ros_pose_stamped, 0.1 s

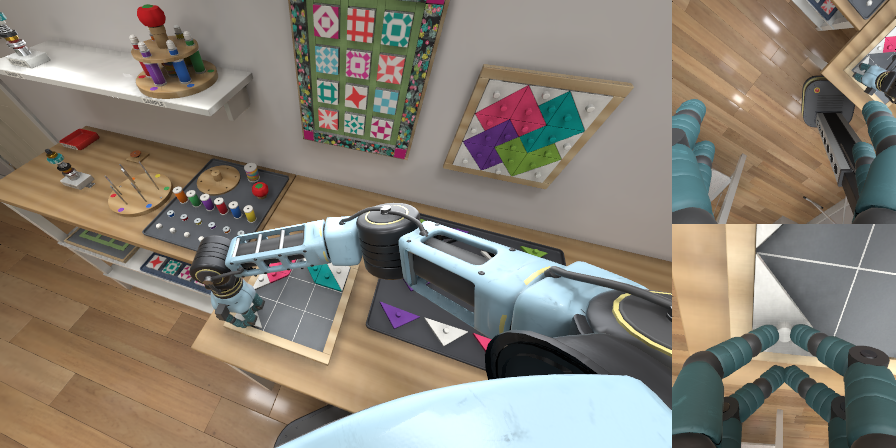R 406 97 52, -8 5 -100, -52 -86 0, 7, tips 18 -11 130, 19 12 131, -19 6 130, -19 -5 130. L 472 392 552, 0 0 -100, 0 -100 0, 112, tips 19 66 131, 19 -66 131, -19 -66 131, -19 66 131. Base. Head -21 52. Camera 124 -25 686, 57 -22 -79, -36 -93 0
right_pose: {position: {x: 0.4062, y: 0.0973, z: 0.0517}, orientation: {x: -0.962, y: 0.267, z: 0.047, w: 0.013}}
right_gripper: {position: 0.0072}
right_thumb: {thumb_x: 0.0185, thumb_y: -0.0111, thumb_z: 0.1304}
right_index: {index_x: 0.0186, index_y: 0.0123, index_z: 0.1306}
right_middle: {middle_x: -0.0186, middle_y: 0.0062, middle_z: 0.1299}
right_ring: {ring_x: -0.0186, ring_y: -0.0053, ring_z: 0.1302}
left_pose: {position: {x: 0.4720, y: 0.3920, z: 0.5524}, orientation: {x: 1.000, y: 0.000, z: -0.001, w: 0.000}}
left_gripper: {position: 0.1117}
left_thumb: {thumb_x: 0.0186, thumb_y: 0.0661, thumb_z: 0.1311}
left_index: {index_x: 0.0186, index_y: -0.0661, index_z: 0.1310}
left_middle: {middle_x: -0.0186, middle_y: -0.0661, middle_z: 0.1310}
left_ring: {ring_x: -0.0186, ring_y: 0.0661, ring_z: 0.1310}
base: {forward: 0.0000, left: 0.0000, turn_left: 0.000}
head: {pan: -0.368, tilt: 0.908}

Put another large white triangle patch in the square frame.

right_pose: {position: {x: 0.4071, y: 0.0979, z: 0.0449}, orientation: {x: -0.962, y: 0.268, z: 0.046, w: 0.013}}
right_gripper: {position: 0.0000}
right_thumb: {thumb_x: 0.0185, thumb_y: -0.0033, thumb_z: 0.1268}
right_index: {index_x: 0.0186, index_y: -0.0005, index_z: 0.1249}
right_middle: {middle_x: -0.0186, middle_y: -0.0047, middle_z: 0.1247}
right_ring: {ring_x: -0.0186, ring_y: 0.0055, ring_z: 0.1248}
left_pose: {position: {x: 0.4721, y: 0.3923, z: 0.5523}, orientation: {x: 1.000, y: 0.000, z: -0.001, w: 0.000}}
base: {forward: -0.0002, left: -0.0001, turn_left: 0.000}
